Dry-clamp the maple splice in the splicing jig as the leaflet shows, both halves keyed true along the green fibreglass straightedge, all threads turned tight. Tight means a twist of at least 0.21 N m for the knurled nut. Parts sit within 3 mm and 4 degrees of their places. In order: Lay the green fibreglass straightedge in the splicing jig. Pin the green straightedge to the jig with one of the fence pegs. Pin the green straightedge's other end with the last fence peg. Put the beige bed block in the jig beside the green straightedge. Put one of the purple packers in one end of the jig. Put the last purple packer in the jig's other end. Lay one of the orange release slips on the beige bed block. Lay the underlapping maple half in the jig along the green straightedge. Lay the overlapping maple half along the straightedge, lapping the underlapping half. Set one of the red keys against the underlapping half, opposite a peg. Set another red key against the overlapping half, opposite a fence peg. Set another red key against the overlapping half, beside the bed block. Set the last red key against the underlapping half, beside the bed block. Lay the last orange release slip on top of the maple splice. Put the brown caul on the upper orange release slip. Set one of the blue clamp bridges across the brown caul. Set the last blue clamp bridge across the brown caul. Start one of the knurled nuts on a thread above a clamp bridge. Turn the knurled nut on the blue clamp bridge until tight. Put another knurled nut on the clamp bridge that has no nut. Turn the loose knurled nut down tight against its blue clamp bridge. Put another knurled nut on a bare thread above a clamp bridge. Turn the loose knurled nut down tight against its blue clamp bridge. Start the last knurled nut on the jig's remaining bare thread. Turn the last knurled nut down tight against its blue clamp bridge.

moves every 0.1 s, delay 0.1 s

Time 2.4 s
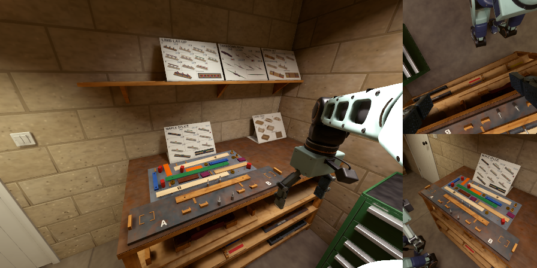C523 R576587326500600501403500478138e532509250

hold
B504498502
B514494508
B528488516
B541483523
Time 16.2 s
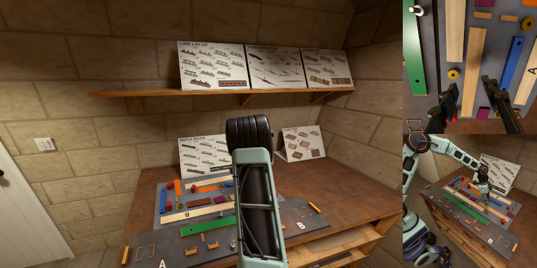C523 R570643404523596516444499583048e526530320

R534500539503490498500
R533500540502490498500
R533500539502491498500
R534500539503491498500
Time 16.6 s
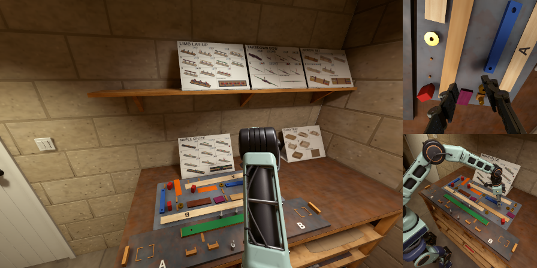C523 R585643421522595521432499573048e537541330

R533500539503490498500
R531500536502491497500
R526501531502492497500
R519505524502494498500
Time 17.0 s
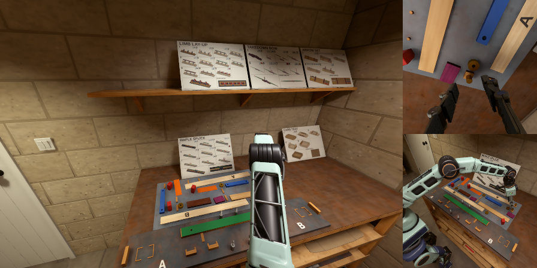C523 R599643437522594526423500564048e548557338

R512511514
R506511507501499499500
R501505503
hold
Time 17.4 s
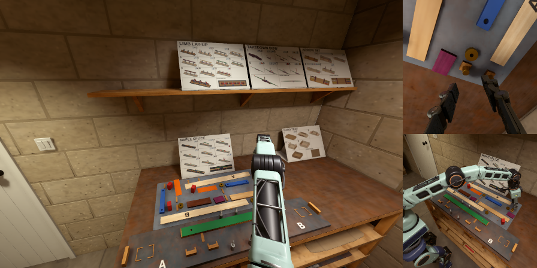C523 R604647442522594528420501560048e554570342

hold
R500501500501500500483
R501508499
R503516498501500501500
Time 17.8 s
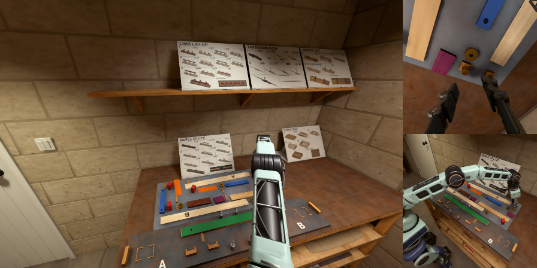C523 R604647442522593529420500560043e554569342

R503522498
R502523498
R501519498
R501514499
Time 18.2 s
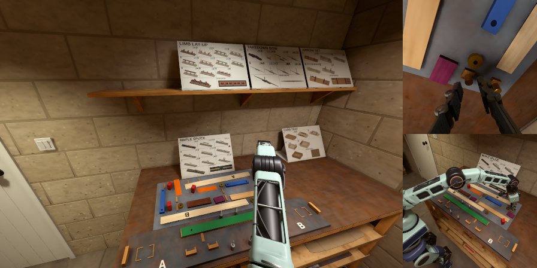C523 R605657441521593529420499560031e555571343

R500507500
hold
R500500500
hold
hold
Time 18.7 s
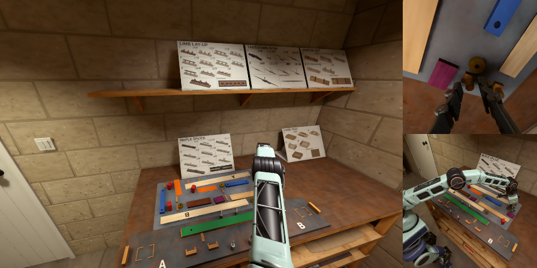C523 R605659441521593529420499560031e555572343

hold
R500500500500499500475
hold
hold
hold
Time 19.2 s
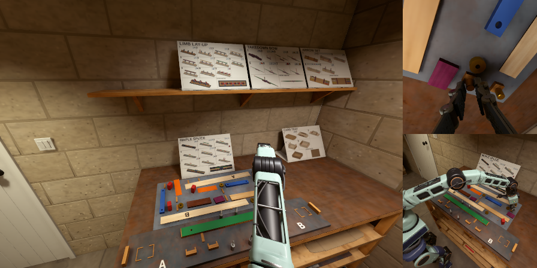C523 R605659441521593530420499559016e555572343

hold
hold
R499494500
R498482499
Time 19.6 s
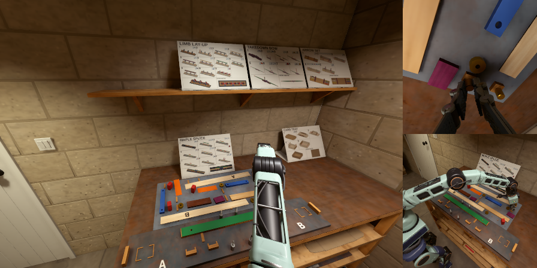C523 R605659441521593529420499560015e555572343

R491473493
R480469484500499500500
R470476475500497500500
R462487469499496500500
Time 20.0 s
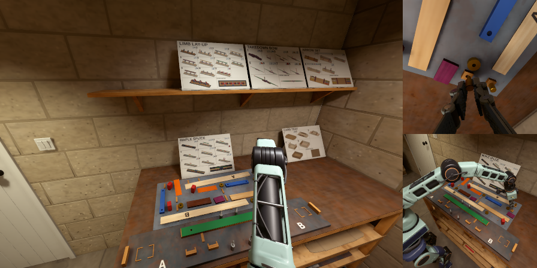C523 R599648437521593531419499558015e551561339

R459496467499497500500
R459499466498497501500
R458499465498496501500
R458499466499496501500
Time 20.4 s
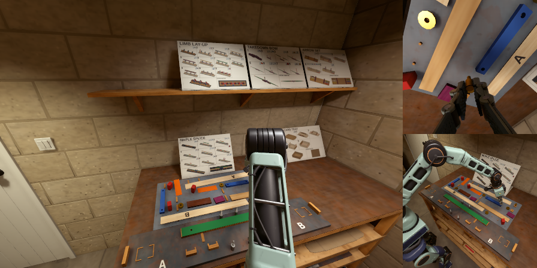C523 R581646422519593531416499554015e541541329

R458499466499497500500
R459499466498497500500
R458499466498496500500
R458499466499496500500
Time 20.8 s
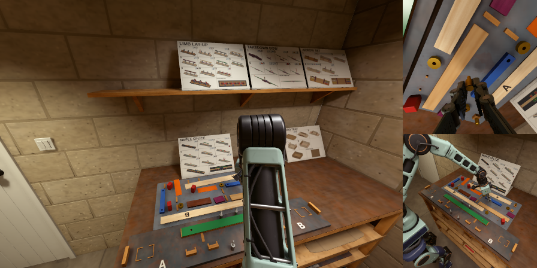C523 R563645408517593532413499549015e531529319

R459499466499497501500
R458499466499497501500
R459499467499496500500
R458499467499496500500
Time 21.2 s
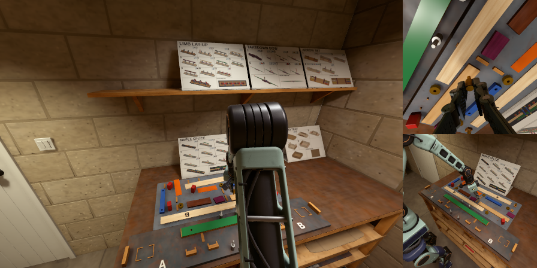C523 R544645393515593533410499544015e523521307

R459499466499497500500
R458499466499497500500
R458499467499496500500
R459499467499496500500
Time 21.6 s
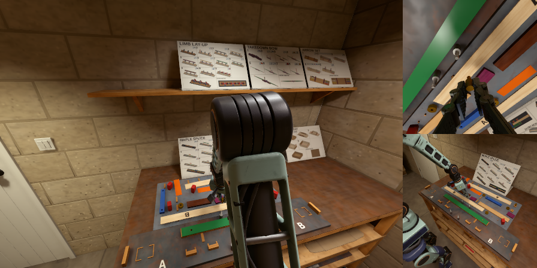C523 R526644378514593533408499539015e515516296

R458499466499496500500
R459499467499496500500
R459499467499497500500
R459499467500497500500
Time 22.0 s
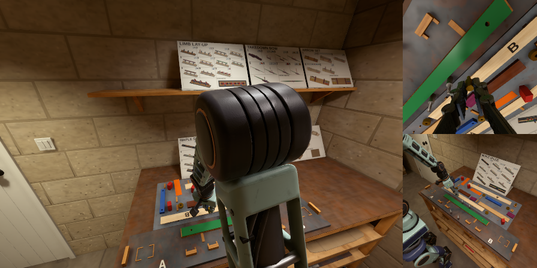C523 R507644364512593534406500534015e511513284

R461501469500497500500
R467506473499497500500
R477513481499497501500e492502501
R487519490e486504508
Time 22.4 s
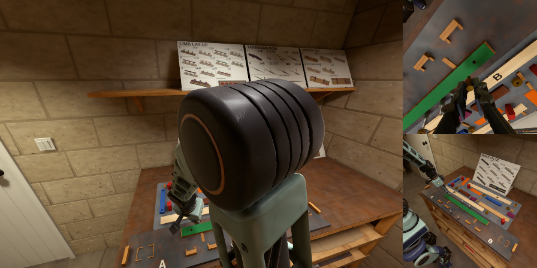C523 R491646351511593534404501529015e508512277

R495516496e486505509
R499509498e493503505
hold
hold
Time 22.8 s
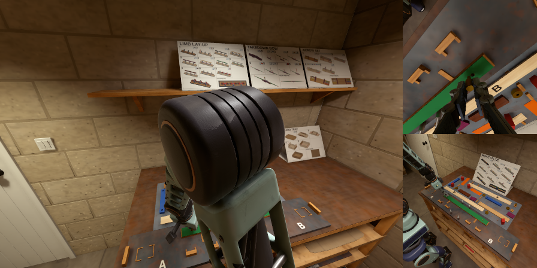C523 R489651349510593534404500529015e503513280

hold
R497501503
R494503505501500499500
R495505504
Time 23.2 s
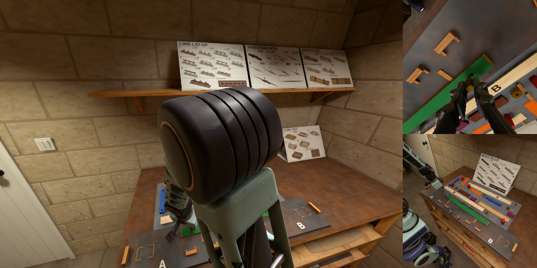C523 R488652350510593534404500529015e503514281

R497506503
R499506502
R500506501
hold
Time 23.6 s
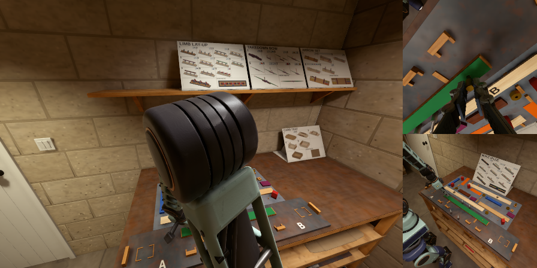C523 R487654351511593535404500529015e499515282

R500501499
hold
hold
R500504500
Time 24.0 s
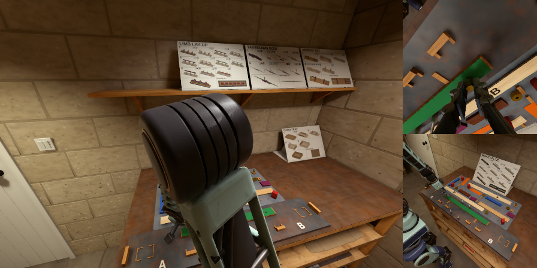C523 R487655351511593535404500529015e498516282

R500507500
R500506500
hold
hold
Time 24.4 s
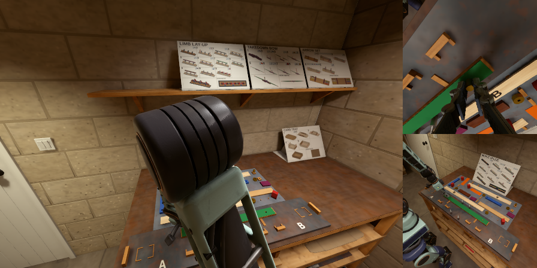C523 R488657351511593535404500529015e496517283

hold
R500500500500500500516
hold
hold
hold
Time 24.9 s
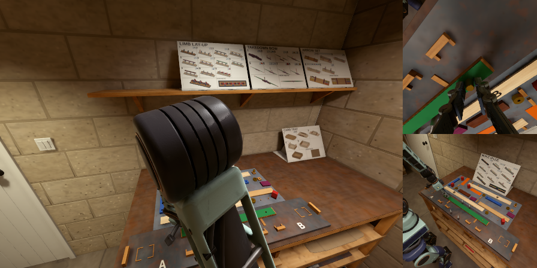C523 R487657351511593535404500529027e496517283

R500493501
R501482502
R508476508
R519476518
